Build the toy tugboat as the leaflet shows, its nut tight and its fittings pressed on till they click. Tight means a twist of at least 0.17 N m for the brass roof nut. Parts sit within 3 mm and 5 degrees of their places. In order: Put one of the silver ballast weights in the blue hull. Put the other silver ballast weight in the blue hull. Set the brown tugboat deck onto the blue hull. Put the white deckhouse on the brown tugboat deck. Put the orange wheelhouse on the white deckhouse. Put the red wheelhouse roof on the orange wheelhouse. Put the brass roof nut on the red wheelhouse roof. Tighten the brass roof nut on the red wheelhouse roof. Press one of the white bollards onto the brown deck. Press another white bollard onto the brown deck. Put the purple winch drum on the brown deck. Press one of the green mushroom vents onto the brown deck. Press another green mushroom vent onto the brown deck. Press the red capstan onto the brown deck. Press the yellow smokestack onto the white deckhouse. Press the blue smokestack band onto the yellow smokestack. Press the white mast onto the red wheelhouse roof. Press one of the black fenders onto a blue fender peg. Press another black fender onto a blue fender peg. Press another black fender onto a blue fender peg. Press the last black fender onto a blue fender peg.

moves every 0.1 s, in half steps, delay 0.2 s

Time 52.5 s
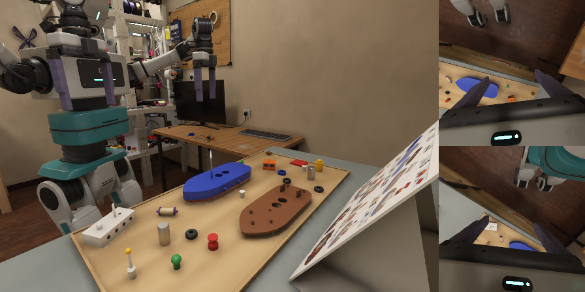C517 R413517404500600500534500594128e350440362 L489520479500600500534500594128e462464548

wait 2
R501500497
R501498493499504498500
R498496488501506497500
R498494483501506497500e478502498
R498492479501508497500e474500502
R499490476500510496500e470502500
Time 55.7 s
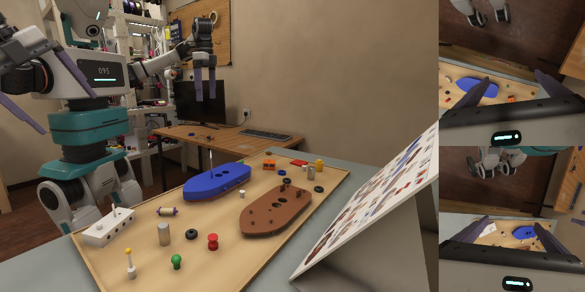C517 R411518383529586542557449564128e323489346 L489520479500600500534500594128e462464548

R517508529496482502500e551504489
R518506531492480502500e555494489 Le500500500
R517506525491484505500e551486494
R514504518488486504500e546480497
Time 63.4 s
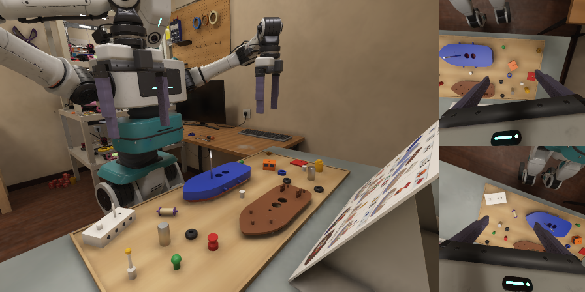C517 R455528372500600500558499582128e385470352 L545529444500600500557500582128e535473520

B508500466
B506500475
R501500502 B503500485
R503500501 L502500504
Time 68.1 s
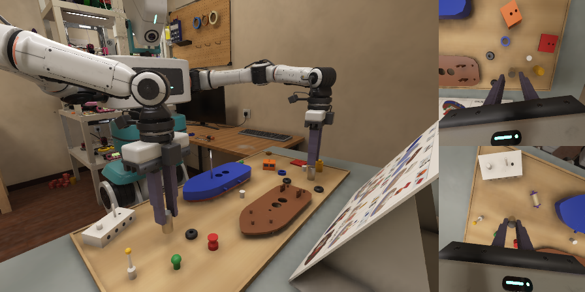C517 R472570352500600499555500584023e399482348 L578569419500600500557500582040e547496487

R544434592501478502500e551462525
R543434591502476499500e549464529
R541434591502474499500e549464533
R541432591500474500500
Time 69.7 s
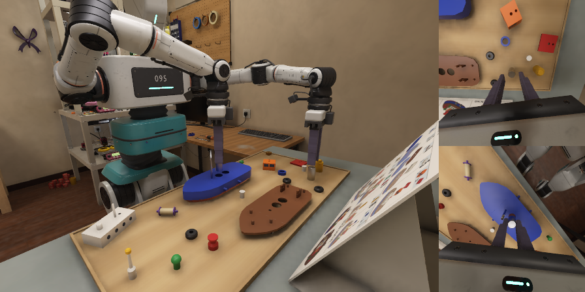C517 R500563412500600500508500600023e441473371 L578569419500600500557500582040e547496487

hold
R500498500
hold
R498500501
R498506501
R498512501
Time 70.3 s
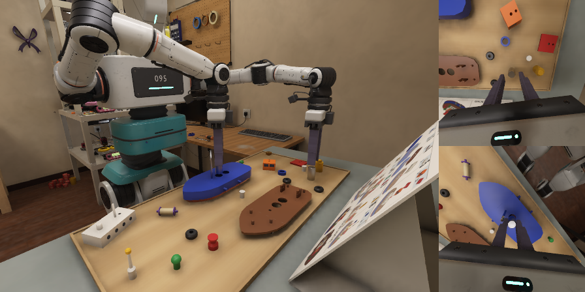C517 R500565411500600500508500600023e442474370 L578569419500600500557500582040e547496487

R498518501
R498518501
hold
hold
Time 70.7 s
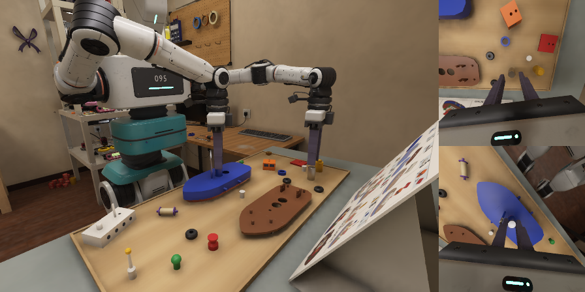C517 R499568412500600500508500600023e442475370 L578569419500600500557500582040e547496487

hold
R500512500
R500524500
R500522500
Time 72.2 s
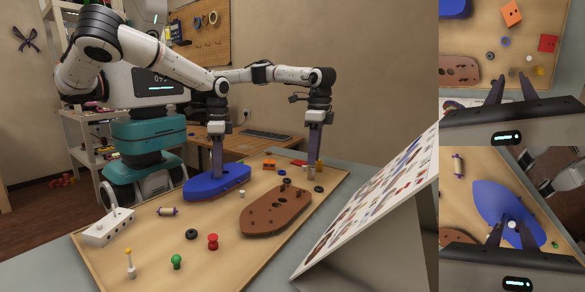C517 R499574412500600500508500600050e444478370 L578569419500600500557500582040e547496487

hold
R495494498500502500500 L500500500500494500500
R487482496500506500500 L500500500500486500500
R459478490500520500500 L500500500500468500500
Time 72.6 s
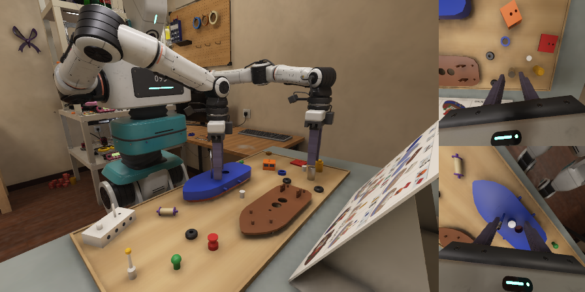C517 R499574412500600500508500600069e444478370 L578569419500600500557500582040e547496487

R419486479500540500500e440462468 L500500500500448500500
R395492471500558500500e422456462 L499498498499438498500
R389492468500570500500e413460462 L499498498499436498500
R391492460501578502500e406466466 L500500500500444500500
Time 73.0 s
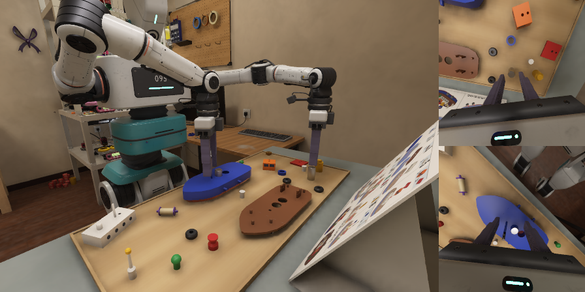C517 R490570409500600500525500597069e436473366 L578570419500600500535500594040e547496487

R398492452501582502500e398472469 L500500500498460501500
R407492442501584502500 L500500500500478500500
R416494433501584502500e381516463 L500500500500492500500
R423494421499584503500e368558454
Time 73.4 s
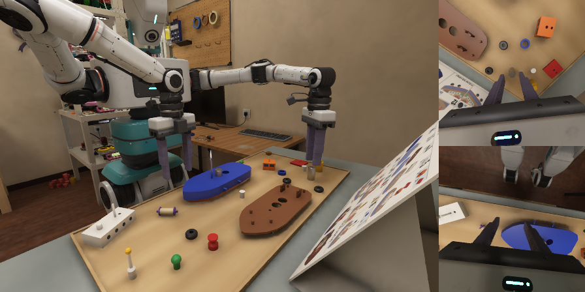C517 R468569402501600500568499573069e414465358 L578569419500600500497500600040e547495487

R428494409499582503500e362580464
R435494401499576503500e369582482
R442492397499568503500
R451494410499554503500
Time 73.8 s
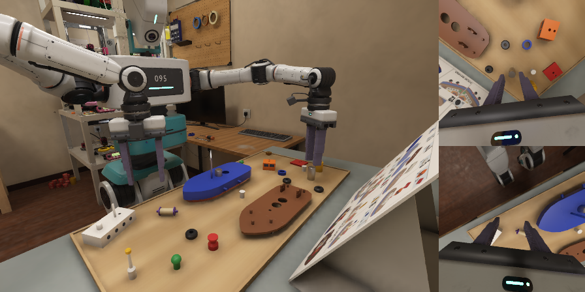C517 R448567384501600501600499509069e384475350 L578570419500600500491500600040e547495487

R466496434498534501500e445536511
R480498461496516502500e469526505
R492500484
hold
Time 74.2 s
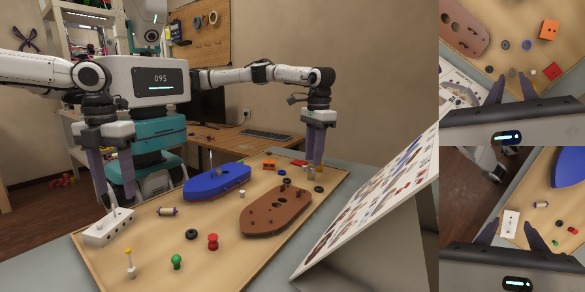C517 R437565366501600501595499469069e364487352 L578569419500600500491500600040e547495487

hold
hold
R499500498 L500510500
L500522500
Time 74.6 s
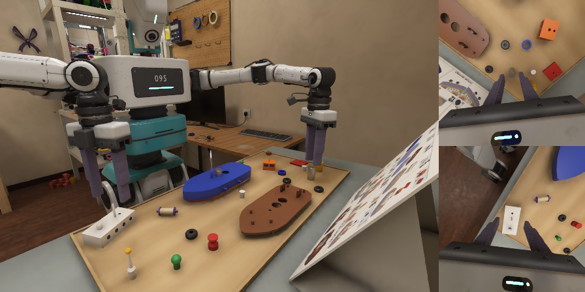C517 R436565364500600500594500467069e363488352 L578569419500600500491500600040e547495487

L500532500
L500534500
L500526500
L500512500
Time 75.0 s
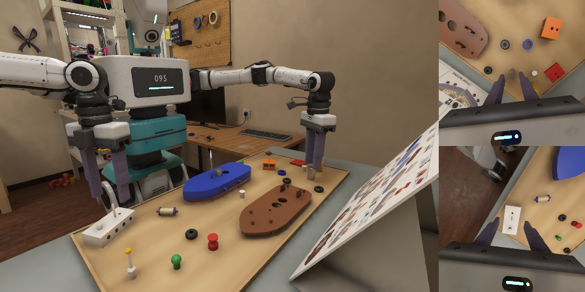C517 R436565363500600500594500467069e363488352 L578574419500600500491500600040e547497487

L500504500
hold
hold
L500500500500500500460
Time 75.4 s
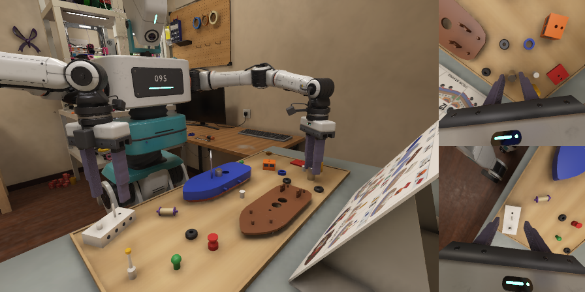C517 R436565363500600500594500467069e363488352 L578577419500600500491500600040e547499487

hold
hold
hold
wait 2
L498498501
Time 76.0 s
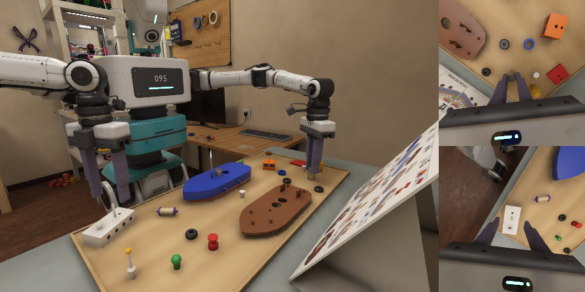C517 R436565363500600500594500467069e363488352 L578577419500600500491500600023e547499487

L498480501e500482500
L491462500500498500500
L452456498500494500500
L413460498500490500500
L393468497500486500500
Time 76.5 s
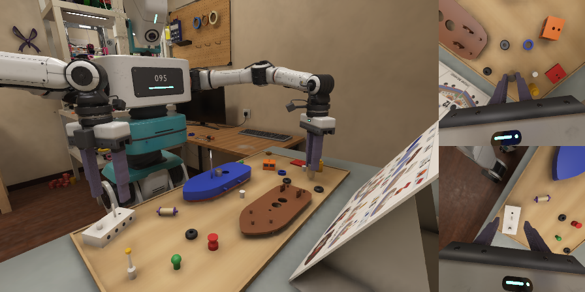C517 R436565363500600500594500467069e363488352 L577573419500600500490500600023e548495487

L383478496501484502500
L381482497501482502500
L379484497501482502500
L378482496499480503500e491474487
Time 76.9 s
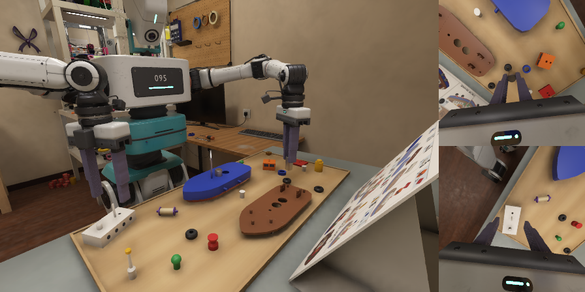C517 R436565363500600500594500467069e363488352 L555566418501600500481501598023e548489493

L378482496499480503500e487474475
L381482497501482502500e484478465
L385486496501486502500e482478462
L402500497501488502500e482486462
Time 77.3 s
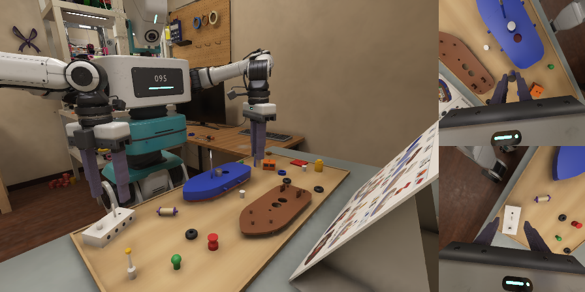C517 R436565363500600500594500467069e363488352 L532563418501600499468501595023e546484490

L425514499501492502500e485494467
L459518499499496503500e492502480
L487514498e499506494
L500508500e502508499
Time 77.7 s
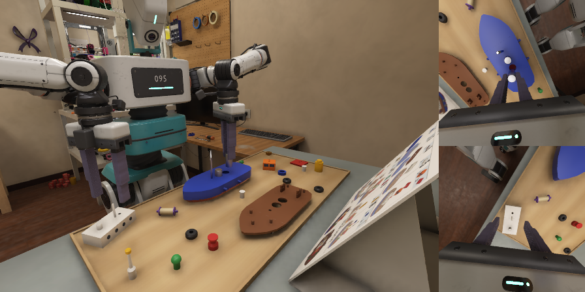C517 R436565363500600500594500467069e363489352 L507563417501600500458500591023e542481482

L500502500500500500500
hold
hold
L503504501
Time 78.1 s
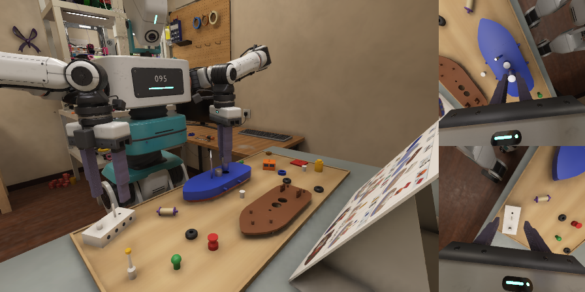C517 R436565363500600500594500467069e363489352 L505565417500600500457500590023e542482481

L503510501
L502518499
L500520500
L500514500
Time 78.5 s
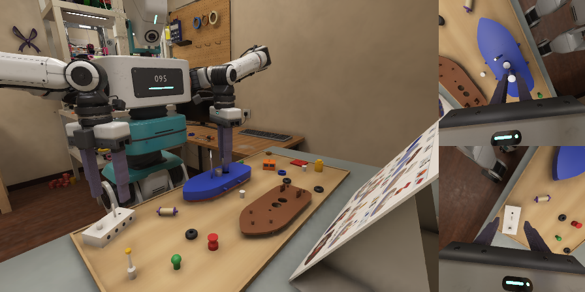C517 R436565363500600500594500467069e363489352 L505566417500600500457500590023e542482481

hold
hold
hold
L500510500
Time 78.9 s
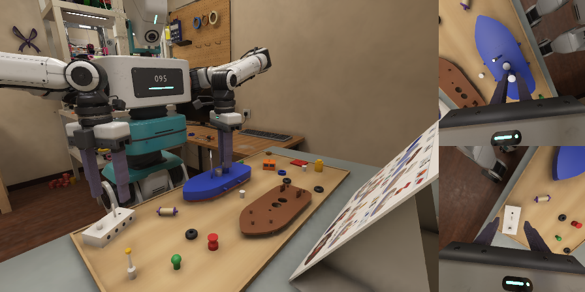C517 R436565363500600500594500467069e363489352 L505569417500600500457500590023e543484480

L500524500
L500524500
L500514500
L500506500
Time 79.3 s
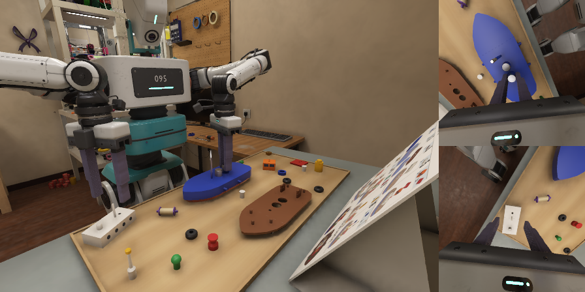C517 R436565363500600500594500467069e363489352 L505573417500600500457500590023e543485480

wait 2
L500502500500500500540
L500502500500500500540
L500502500500500500540
L500502500500500500540
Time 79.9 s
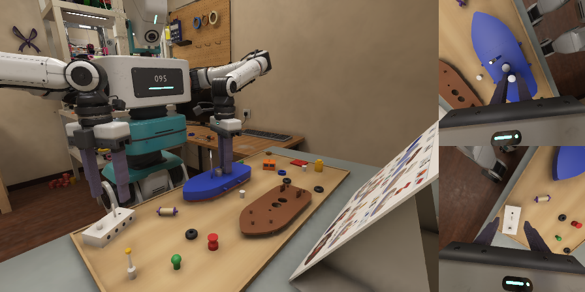C517 R436565363500600500594500467069e363489352 L505574417500600500457500590023e543486479

L500500500500500500540
L500500500500500500540
L500500500500500500540
L500500500500500500540
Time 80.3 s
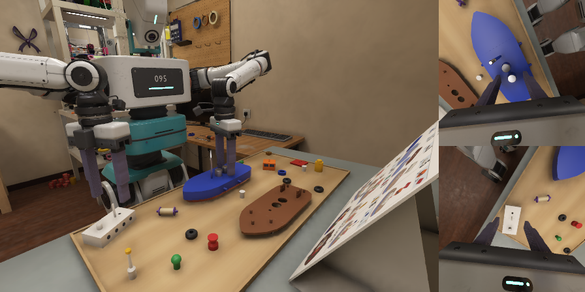C517 R436565363500600500594500467069e363489352 L505574417500600500457500590063e543486479

L500500500500500500540
L500500500500500500537
hold
hold
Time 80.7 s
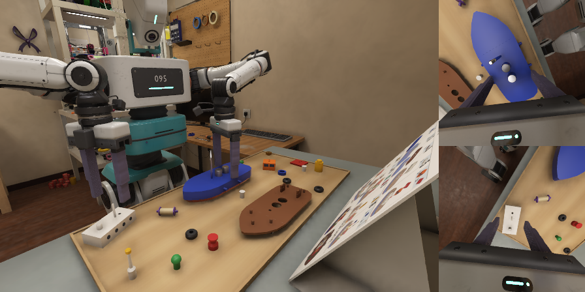C517 R436565363500600500594500467069e363489352 L505574417500600500457500590117e543486479

L500490500
L501472497
L516464478500496500500
L540468447500488500500
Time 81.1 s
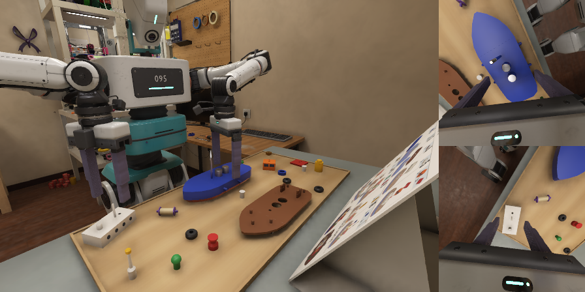C517 R436565363500600500594500467069e363489352 L505573417500600500457500590126e543486479

L560482424500482500500
L567496411500478500500
L569504408500476500500
L571506407499476498500
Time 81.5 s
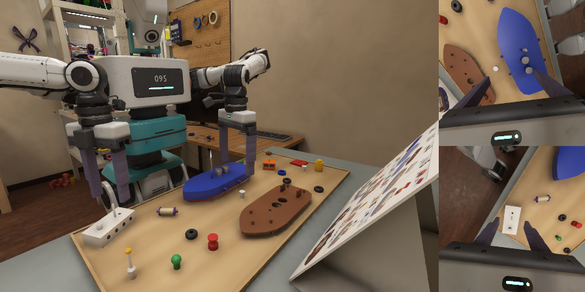C517 R436565363500600500594500467069e363489352 L513567407500600500450500587126e541485475

L568506413499478498500
L556504426499484498500
L548504437498488496500
L539510448496490497500
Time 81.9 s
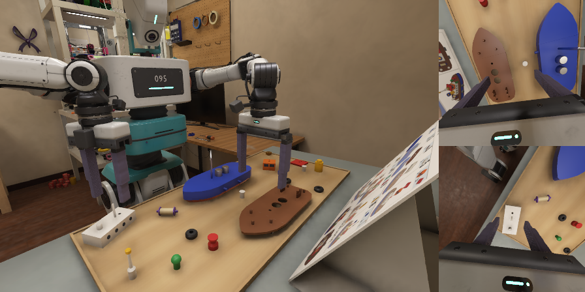C517 R436565363500600500594500467069e363488352 L530568385499600501434498575126e532491461

L529520465496492497500
L517520480
L506510490
L503502496
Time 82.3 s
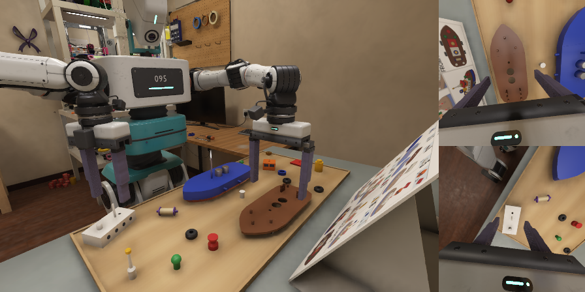C517 R436565363500600500594500467069e363488352 L537570376499600500429499570126e520498449

hold
hold
L500514500
L500530500
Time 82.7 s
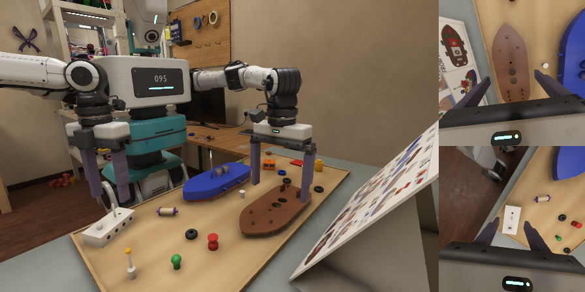C517 R436565363500600500594500467069e363489352 L537571375500600500429500571126e519499448

L500546500
L499552498
L499538498
L500518500
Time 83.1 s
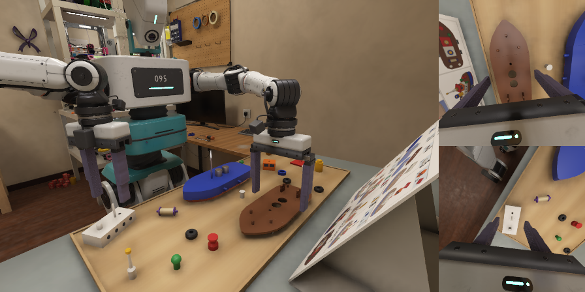C517 R436565363500600500594500467069e363489352 L537579375500600500429500570126e519502448

hold
hold
hold
L500500500500500500460
L500500500500500500460
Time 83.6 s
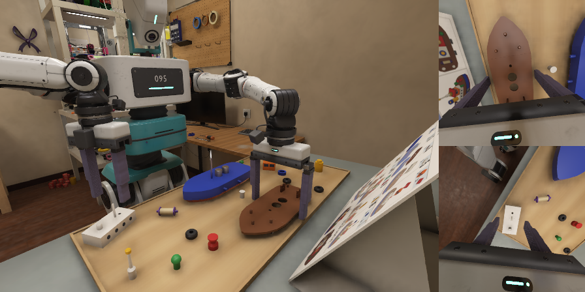C517 R436565363500600500594500467069e363489352 L537583375500600500429501571126e518505447

L500500500500500500460
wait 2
L500500500500500500460
L500500500500500500490
L500500500500500500490
L498490501500500500490
L495472503
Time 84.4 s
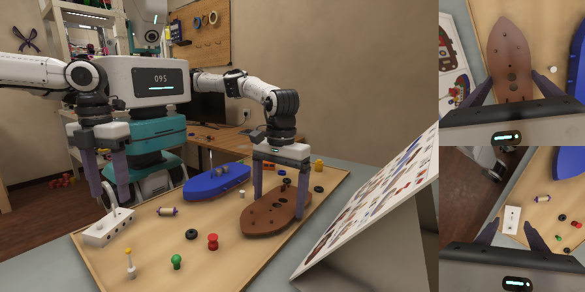C517 R436565363500600500594500467069e363489352 L537583375500600500429500571109e518505447

L483456511
L463448524
L450444535501500502500e542438541
L441434542e535438541
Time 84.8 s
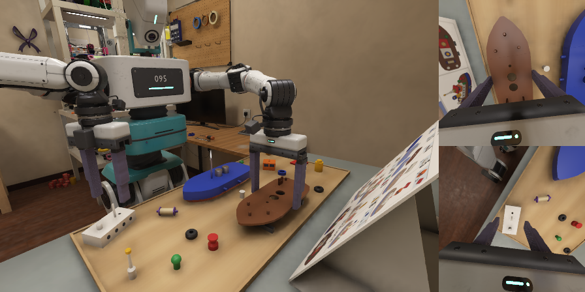C517 R436565363500600500594500467069e363489352 L534576377501600499429501571109e521501450

L432426547e528440542
L427422549
L425420550
L427420551
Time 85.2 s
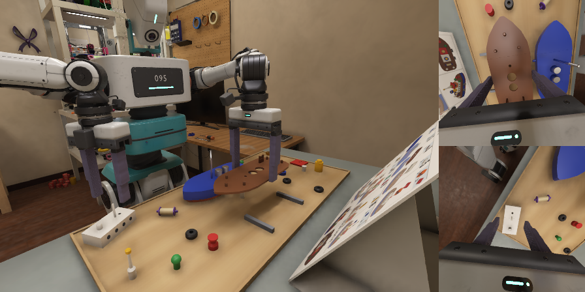C517 R436565363500600500594500467069e363488352 L521561386501600499429501571109e530487460

L427422549
L421434552
L419452553
L438500541e496482509
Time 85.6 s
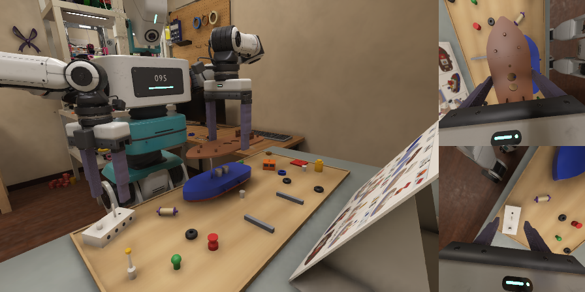C517 R436565363500600500594500467069e363488352 L504544397501600499429501570109e532475467

L466550522
L487556509
L496532502
L498510501
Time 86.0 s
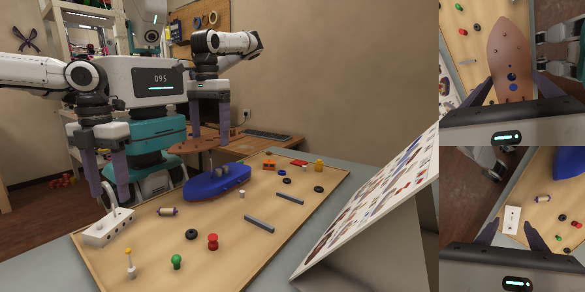C517 R436565363500600500594500467069e363489352 L493547405500600500429500571109e532471469

hold
hold
L514498513509500500500
L526496525518500500500
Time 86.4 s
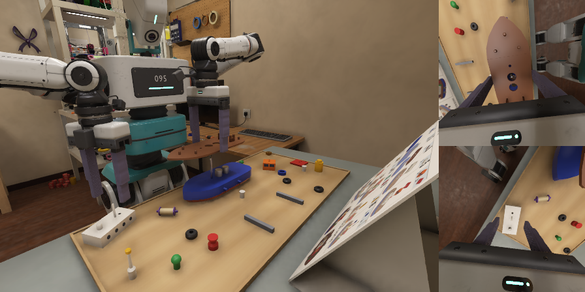C517 R436565363500600500594500467069e363488352 L493549405500600500429500571109e532473469

L530498527518500500500
L525500526515500499500
L515508517
L506516508504500498500
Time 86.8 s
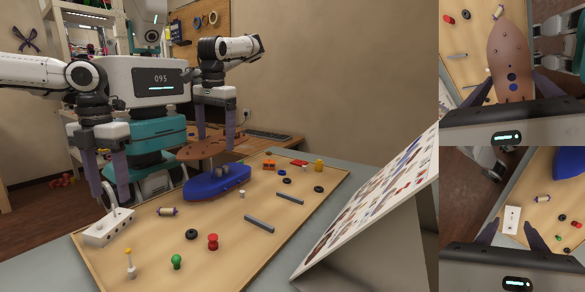C517 R436565363500600500594500467069e363489352 L498549410500599511429492570109e533474469

L501518502
L499514498
hold
hold
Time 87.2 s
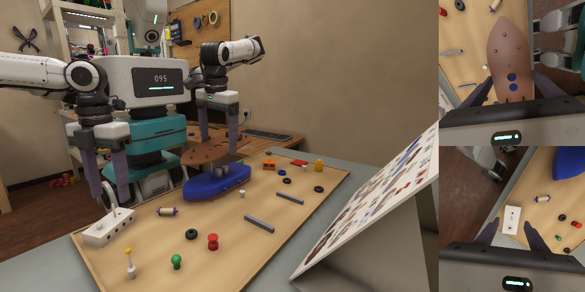C517 R436565363500600500594500467069e363489352 L500552412501599514429491570109e533475469

hold
L500510500
L501520497
L501526497
L501526497498498501500
